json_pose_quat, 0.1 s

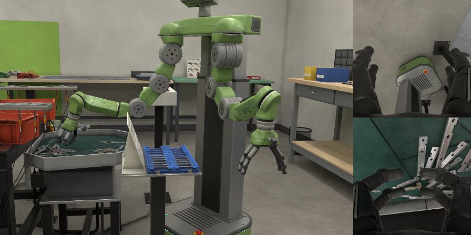R 551 -496 28, 22 -27 -94, 76 65 0, 24, tips 19 -20 130, 18 20 131, -18 20 131, -18 -20 131. L 245 539 114, 0 0 -100, 83 -56 0, 126, tips 18 74 147, 18 -74 147, -18 -74 147, -18 74 147. Base. Camera 1234 1228 514, -63 -75 -18, -77 64 2
{"right": {"position": [0.551, -0.496, 0.028], "rotation": [0.159, 0.415, 0.893, -0.075], "gripper": 0.024, "thumb": [0.019, -0.020, 0.130], "index": [0.018, 0.020, 0.131], "middle": [-0.018, 0.020, 0.131], "ring": [-0.018, -0.020, 0.131]}, "left": {"position": [0.245, 0.539, 0.114], "rotation": [0.000, -0.883, -0.470, -0.001], "gripper": 0.126, "thumb": [0.018, 0.074, 0.147], "index": [0.018, -0.074, 0.147], "middle": [-0.018, -0.074, 0.147], "ring": [-0.018, 0.074, 0.147]}, "base": [0.000, 0.000, 0.000]}

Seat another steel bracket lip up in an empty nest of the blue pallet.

{"right": {"position": [0.550, -0.496, 0.020], "rotation": [0.158, 0.416, 0.892, -0.075], "ring": [-0.018, -0.021, 0.131]}, "left": {"rotation": [0.000, -0.883, -0.470, 0.000]}}
